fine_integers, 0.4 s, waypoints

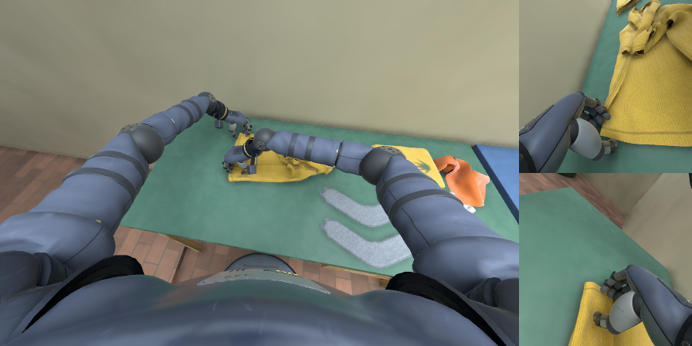R 489 115 820, 0 2 -100, 16 99 2, 35, tips 15 22 124, 21 72 126, 4 71 126, -13 72 122, -28 74 109. L 692 119 816, 1 -3 -100, -39 92 -4, 35, tips 15 -22 125, 21 -71 126, 4 -72 125, -12 -72 122, -28 -74 110. Base. Head 3 58. Camera 119 3 1409, 53 3 -85, 5 -100 0
48890,11490,82027,2533,31301,334,3458,1466,2209,12449,2136,7189,12558,366,7146,12570,-1276,7238,12190,-2762,7414,10929,69213,11905,81589,-6261,30717,-541,3459,1457,-2212,12459,2149,-7146,12553,404,-7197,12536,-1229,-7232,12158,-2784,-7384,10954,0,0,0,519,10139

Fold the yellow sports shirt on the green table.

48921,11480,81661,2533,31295,329,3453,1486,2259,12453,2134,7196,12556,368,7114,12571,-1275,7041,12188,-2760,7223,10929,69222,11892,81367,-6261,30718,-531,3447,1477,-2261,12464,2041,-7194,12552,407,-7161,12534,-1227,-7085,12156,-2775,-7326,10954,0,0,-2,490,10137
